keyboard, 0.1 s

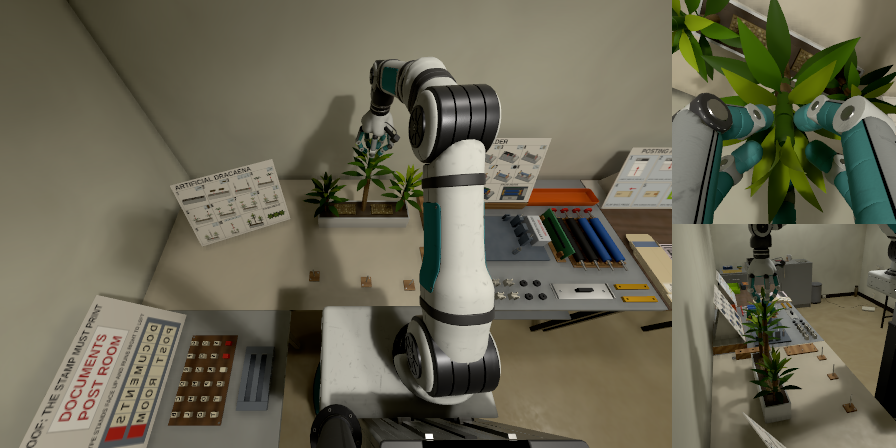R 129 611 701, -1 100 1, -88 -1 47, 36, tips 0 -26 147, 24 -8 146, 15 21 147, -15 21 147, -24 -8 146. Base. Head 0 57. Camera 1048, 0 84 54, 100 0 0

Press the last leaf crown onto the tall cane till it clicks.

> r6 z18 thumb 0 -1 0 index 1 0 0 middle 1 1 0 ring -1 1 0 little -1 -1 0
